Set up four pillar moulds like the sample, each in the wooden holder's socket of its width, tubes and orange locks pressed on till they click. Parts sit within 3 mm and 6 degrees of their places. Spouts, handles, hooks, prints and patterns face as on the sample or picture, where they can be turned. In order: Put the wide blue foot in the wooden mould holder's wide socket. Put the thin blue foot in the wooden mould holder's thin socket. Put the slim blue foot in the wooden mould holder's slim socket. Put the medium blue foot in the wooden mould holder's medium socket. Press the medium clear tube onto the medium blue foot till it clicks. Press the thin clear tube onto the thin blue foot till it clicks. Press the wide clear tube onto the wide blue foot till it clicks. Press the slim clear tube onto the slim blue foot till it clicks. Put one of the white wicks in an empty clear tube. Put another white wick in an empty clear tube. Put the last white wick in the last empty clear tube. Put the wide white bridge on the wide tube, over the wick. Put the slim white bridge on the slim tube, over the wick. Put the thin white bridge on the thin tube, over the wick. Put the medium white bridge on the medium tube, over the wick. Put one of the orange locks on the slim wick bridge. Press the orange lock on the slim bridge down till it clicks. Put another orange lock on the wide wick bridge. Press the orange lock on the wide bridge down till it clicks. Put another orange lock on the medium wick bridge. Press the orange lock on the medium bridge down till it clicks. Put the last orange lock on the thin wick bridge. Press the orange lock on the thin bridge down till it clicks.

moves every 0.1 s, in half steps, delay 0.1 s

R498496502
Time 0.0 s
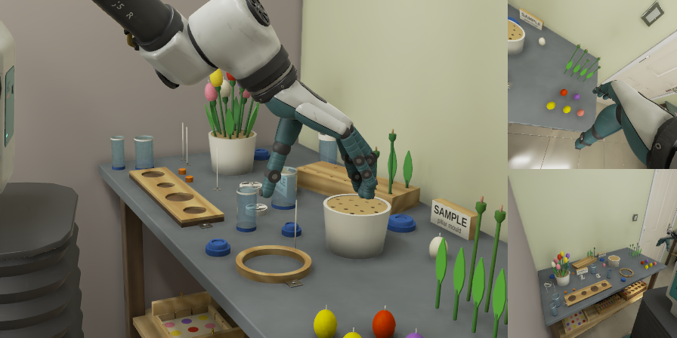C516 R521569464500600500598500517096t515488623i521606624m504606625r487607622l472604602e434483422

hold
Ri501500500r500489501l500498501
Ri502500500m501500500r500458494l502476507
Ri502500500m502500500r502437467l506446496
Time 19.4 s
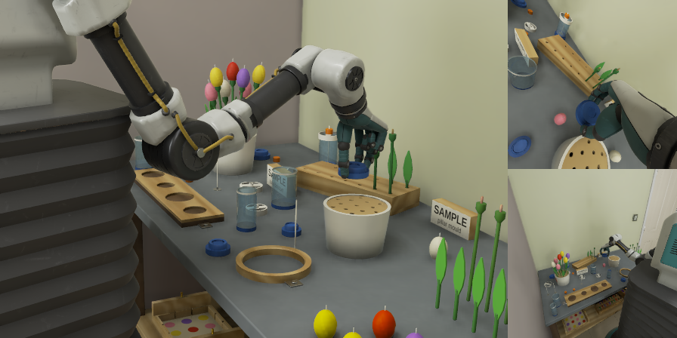C516 R550598589500600500557500582053t515512625i524580625m506580625r490542556l478542551e472574530

B483505525
B473508539
B464510551
R490494497 B457512560
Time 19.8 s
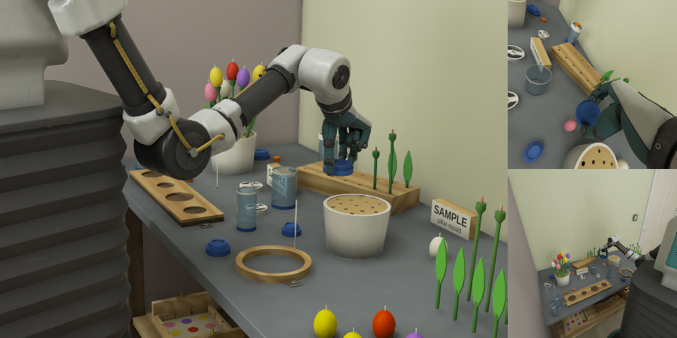C516 R543599595500600500553500585053t515512625i524580625m506580625r490542556l478542551e466574532

B452513567
B450513570
B450513572
B453513568
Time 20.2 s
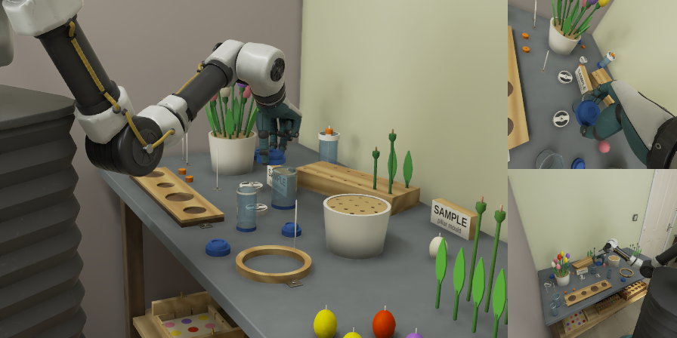C516 R511598610500600500536500593053t515512625i524580625m506580625r490542556l478542551e447574534

B456512563
B462510555
B471508543
B480506530
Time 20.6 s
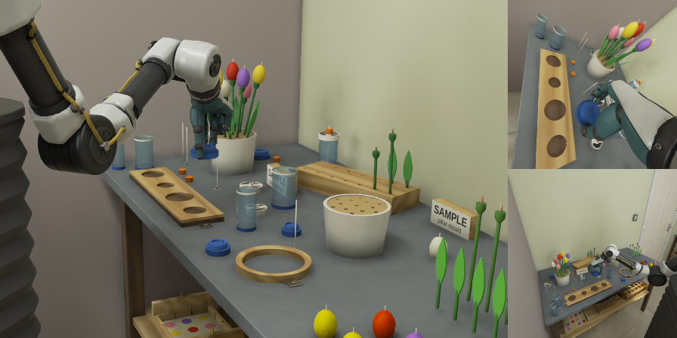C516 R473598619500600500514500599053t515512625i524580625m506580625r490542556l478542551e430574532

B490503514
hold
hold
hold
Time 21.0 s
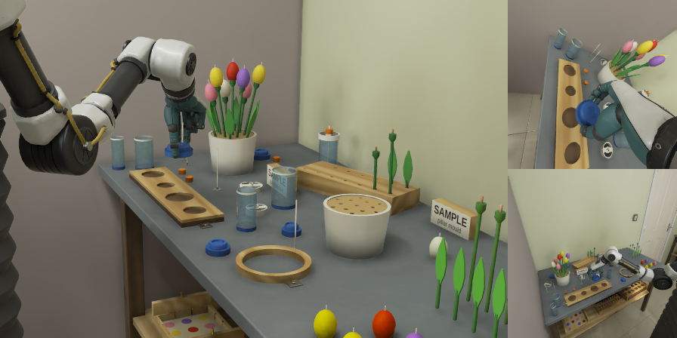C516 R463598620500600500509500600053t515512625i524580625m506580625r490542556l478542551e425574531

hold
hold
hold
hold
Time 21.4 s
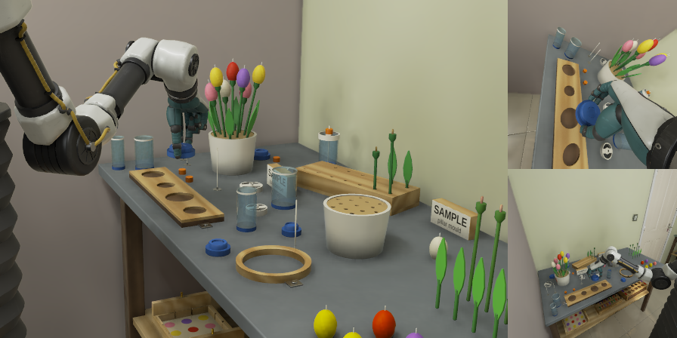C516 R463599621500600500509500600053t515512625i524580625m506580625r490542556l478542551e425574531

hold
hold
hold
R496514500
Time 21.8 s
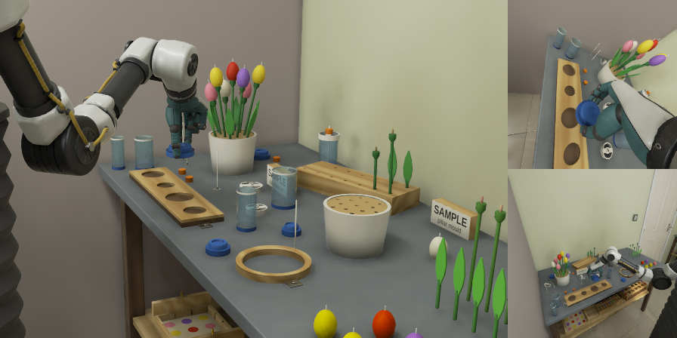C516 R463599621500600500509500600053t515512625i524580625m506580625r490542556l478542551e425574531

R494534502
R492554503
R492562503
R494556502
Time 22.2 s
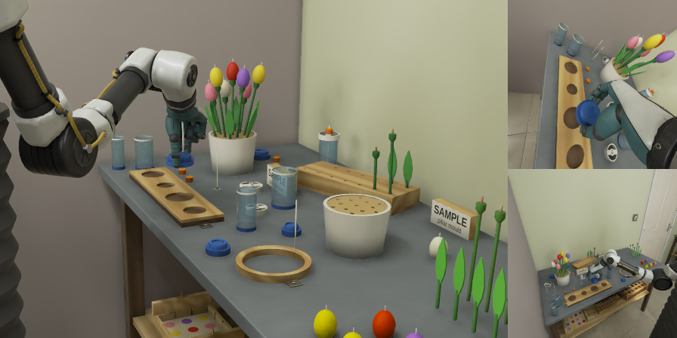C516 R463605622500600500509500600053t515512625i524580625m506580625r490542556l478542551e424575530

R496538502
R496518500
hold
hold
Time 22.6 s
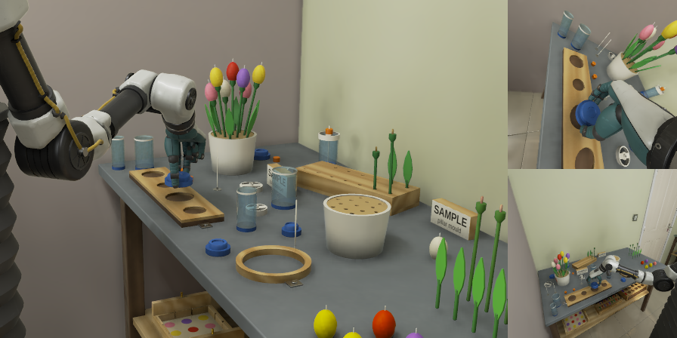C516 R462615622500600500509500600053t515512625i524580625m506580625r490542556l478542551e423575529

R498496500
hold
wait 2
R500510498
R500524498
